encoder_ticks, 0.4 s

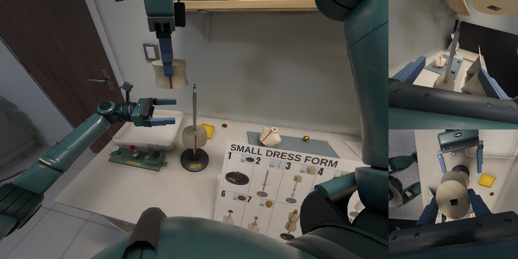R joints 134 14 -107 69 -49 101 153, 462 -59 453, 0 -1 -100, 99 -17 0, 59. L joints 59 22 -54 76 138 -62 105, 501 -55 299, -20 -98 -1, -98 20 0, 110. Torso joints 411. Base. Head -16 41. Camera 110 -23 547, 72 -21 -66, -28 -96 0
3569,2202,831,2839,1489,3195,3789,59,2719,2293,1436,2907,3619,1343,3241,110,411,0,0,2048,1866,2517

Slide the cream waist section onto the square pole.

3569,2202,832,2839,1489,3195,3789,50,2741,2215,1389,2895,3593,1427,3256,110,412,0,0,2048,1866,2517
